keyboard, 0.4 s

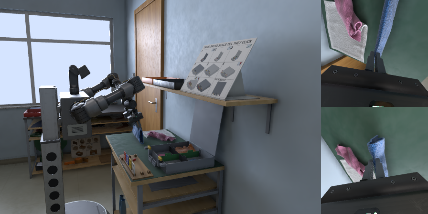R -159 480 1767, 32 94 14, -88 35 -32, 9. L -216 481 1918, 32 94 13, -88 34 -33, 5. Base. Camera 1381, 0 17 99, 100 -1 0

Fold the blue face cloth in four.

R> a23 f25 s9 x1 L> a23 f25 s10 z2
